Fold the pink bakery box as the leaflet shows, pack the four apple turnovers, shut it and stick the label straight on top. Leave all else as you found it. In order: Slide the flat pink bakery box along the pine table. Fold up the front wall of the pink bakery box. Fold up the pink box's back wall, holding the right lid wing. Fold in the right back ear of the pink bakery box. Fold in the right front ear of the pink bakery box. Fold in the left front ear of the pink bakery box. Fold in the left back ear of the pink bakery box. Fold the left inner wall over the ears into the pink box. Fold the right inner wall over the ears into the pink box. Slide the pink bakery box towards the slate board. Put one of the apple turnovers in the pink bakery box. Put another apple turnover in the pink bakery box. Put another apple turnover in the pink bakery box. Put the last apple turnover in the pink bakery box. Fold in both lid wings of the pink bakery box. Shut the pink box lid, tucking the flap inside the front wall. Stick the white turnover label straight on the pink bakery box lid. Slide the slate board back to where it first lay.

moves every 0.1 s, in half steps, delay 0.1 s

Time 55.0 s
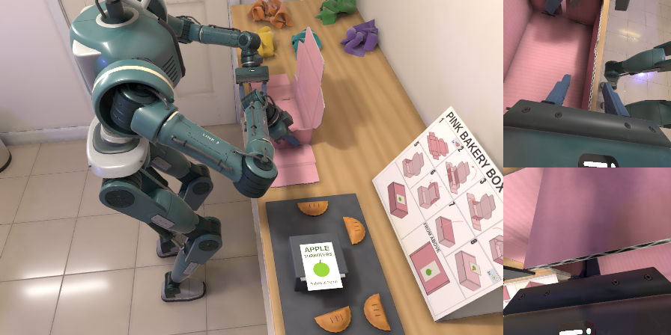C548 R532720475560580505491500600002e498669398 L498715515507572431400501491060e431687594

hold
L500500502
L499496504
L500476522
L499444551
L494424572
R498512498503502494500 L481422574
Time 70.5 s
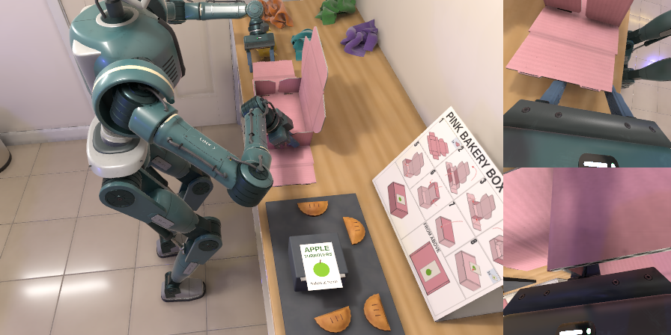C548 R531721474560579514492489599002e495669393 L505714568510578438401506492070e424673605

R502508500487500496500 L513472486508544467500
R502508500489500496500 L516472480506550463500
R502508500491500494500 L517472472505552460500
L520472469505552460500
R502508498495500495500 L524474466503552460500
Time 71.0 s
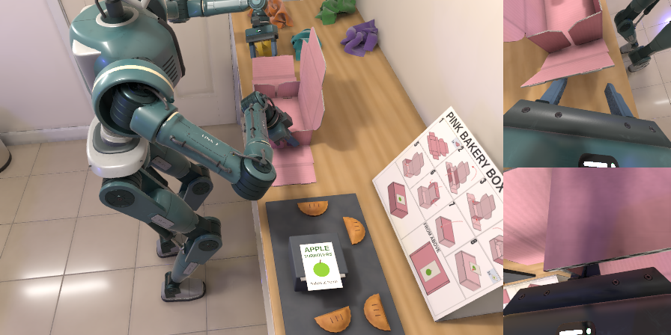C548 R531721475560580507491498600002e497669397 L508705564510579440412535532070e428672604

L525478464501548462500
L527482462497546461500
R502508498 L529484460497546461500
L530488456497544459500
L530494452495544459500
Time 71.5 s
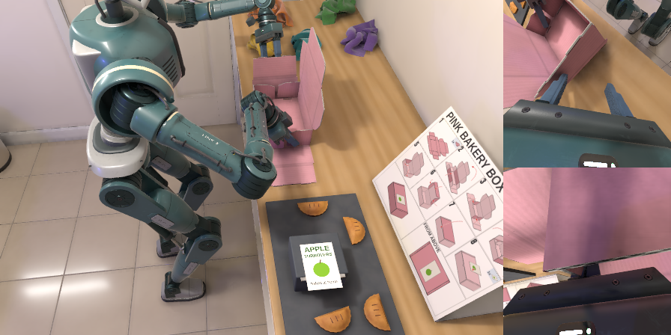C548 R531721475560580506491499600002e497669398 L515700554510576436452560564070e436675600

L530498446493542458500
L529502436492538462500
L521512426494526479500
L511524423498514498500
L504530442515504509500
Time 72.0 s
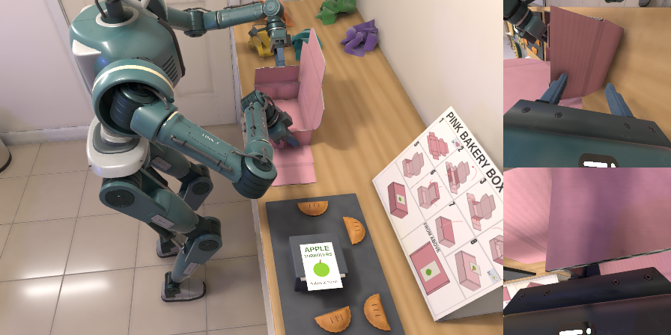C548 R531721475560580505491500600002e497669398 L521699539510569428497572569070e444680592

L500530464535500510500
L499526480551500509500
L500522488561500509500
L499518494564500507500
L500518498564500505500
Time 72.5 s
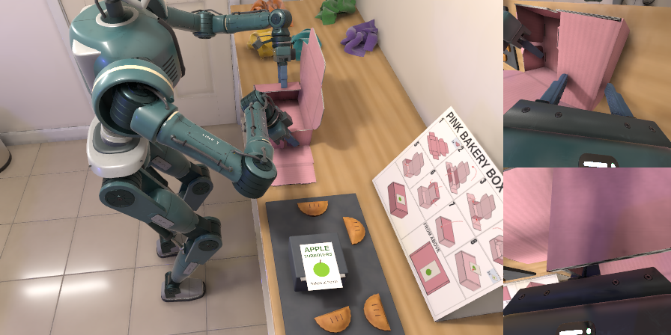C548 R531721475560580505491500600002e497669398 L522706530503588453494547588070e455678587

L499522504562500505500
L499526508555498499500e539478472
L496530510535498486500
L496530510517500470500
L494528509506500466500
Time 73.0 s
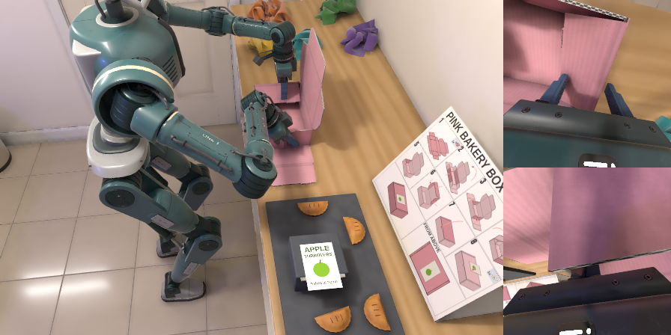C548 R531721475560580505491500600002e497669398 L522711530506600500493501600070e465672581

L495522505501500470500
L495512503499500482500
L498506502
hold
hold
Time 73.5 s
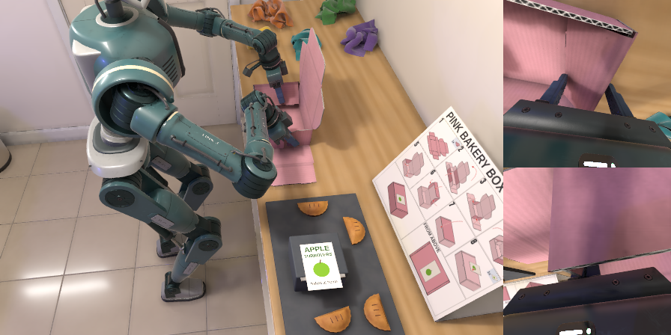C548 R531721475560580506491500600002e497669398 L521715531526596502493500600070e457676586

L500510510501500480460
L501518518503500458460
L499518520504500456460
L499510516504502464460
L500506510501502480460
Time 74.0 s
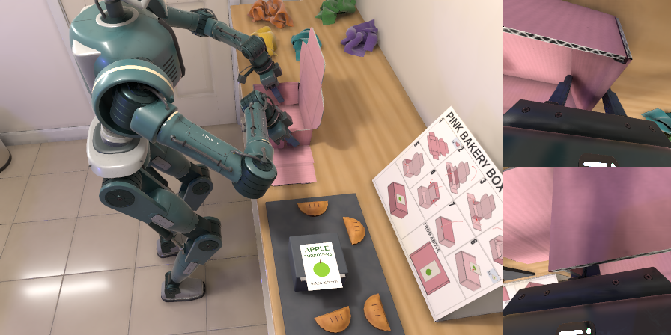C548 R531721475560580506490500600002e497669398 L521718534546589503493500600049e449678591

L499502506501500492460
hold
hold
hold
hold
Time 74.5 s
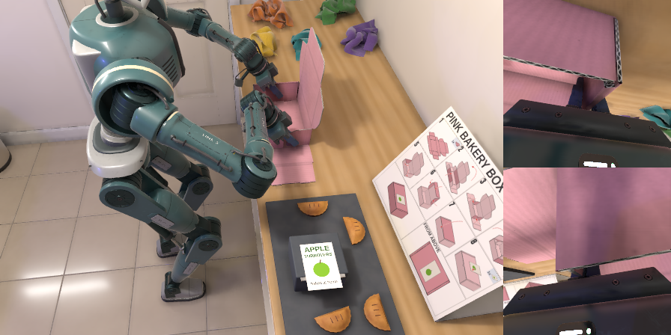C548 R531721475560580506490500600002e497669398 L521718535555584503493501600009e445679593

L499510496
L499514496
hold
hold
L499516496500500500509
L499520496
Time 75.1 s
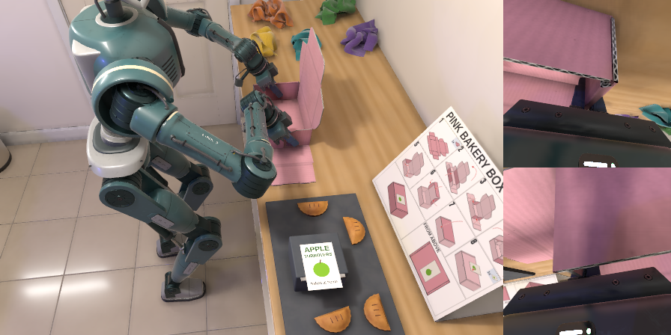C548 R531721475560580506490500600002e497669398 L521718535555584504493500600009e445679593

L499524496
L499526496500502502509
L499528496
L500528498
L500528498
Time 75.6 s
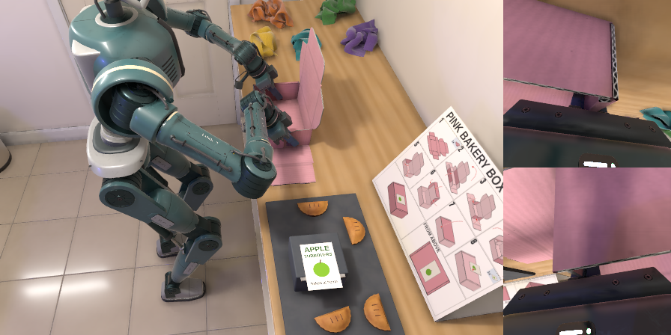C548 R531721475560580506490500600002e497669398 L521720535555584504493500600010e445680593

hold
hold
L502526500506500499526
L501528504513500498500
L501530508518500499500
